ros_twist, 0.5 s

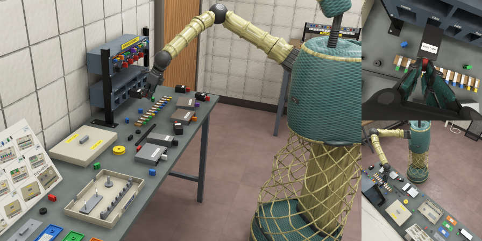R 867 -398 1034, 29 -24 -93, -62 -78 1, 11. Base. Camera 1306 1424 1851, -29 -84 -46, -95 31 4

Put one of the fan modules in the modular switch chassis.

twist: {linear: {x: 0.026, y: -0.022, z: -0.054}, angular: {x: 0.00, y: 0.01, z: 0.02}}
gripper: {position: 0.000}
cmd_vel: {linear: {x: 0.000, y: 0.000}, angular: {z: 0.000}}
